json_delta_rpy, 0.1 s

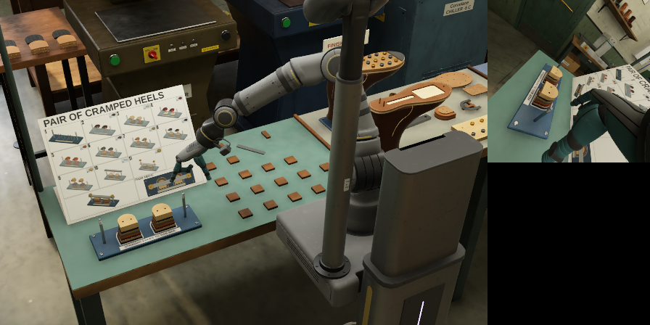R 340 362 126, -3 1 -100, 35 94 0, 60, tips 13 -10 103, 13 89 104, 5 36 66. Base. Camera -924 786 1133, 74 -34 -59, -43 -90 -2

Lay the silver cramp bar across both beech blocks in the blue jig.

{"arm": {"position": {"x": 0.0, "y": 0.5, "z": -0.2}}, "base": {"forward": -0.1, "left": -1.3, "turn_left": 0.0}}
